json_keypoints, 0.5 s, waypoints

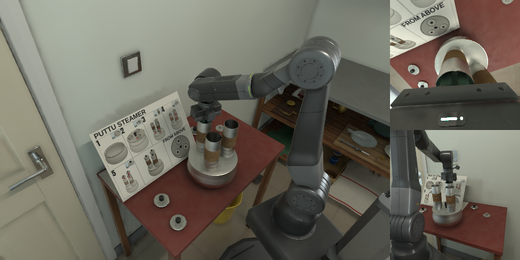R 466 161 216, 0 0 -100, 0 -100 0, 11. Base. Camera -190 590 916, 64 -38 -67, -47 -88 4
{"arm": {"points": [466.1, 161.4, 336.2, 466.1, 176.7, 216.2, 466.0, 146.1, 216.2]}, "base": [0.0, 0.0, 0.000]}

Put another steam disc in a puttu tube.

{"arm": {"points": [465.7, 161.4, 323.4, 466.0, 184.2, 203.4, 465.9, 138.5, 203.5]}, "base": [0.0, -0.1, 0.000]}
